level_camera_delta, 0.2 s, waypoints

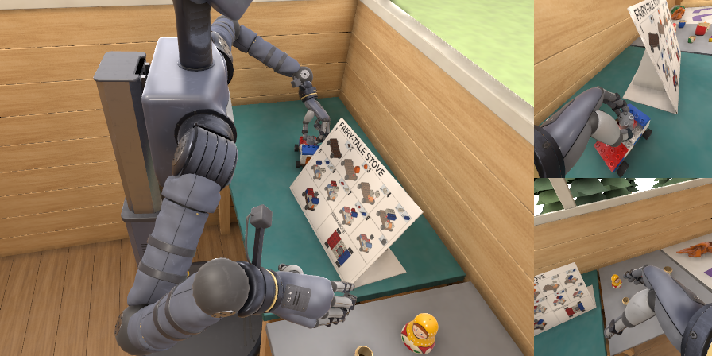R 113 580 392, 24 71 66, 94 0 -35, 96, tips 15 -12 123, 21 106 124, 4 106 125, -13 107 122, -28 104 102. L 202 837 1153, -23 87 -43, -87 1 49, 28, tips 17 -25 125, 25 -68 126, 6 -68 124, -10 -43 56, -22 -42 51. Base. Camera 1723, 3 67 74, 100 -5 0

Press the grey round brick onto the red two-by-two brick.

R499500499t500500500 L500498500500500500511t500507500i499493500m500492501r500501502l500500501 B500500500
